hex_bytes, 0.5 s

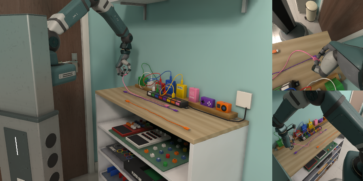R -58 262 1462, 46 81 -36, -78 56 27, 2, tips 18 34 106, 19 57 108, 7 45 63. Base. Camera 376, 0 24 97, 100 -1 0

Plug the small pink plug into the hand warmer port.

8DB70D88481B924C4FFFF800800800800800800800800800800800800
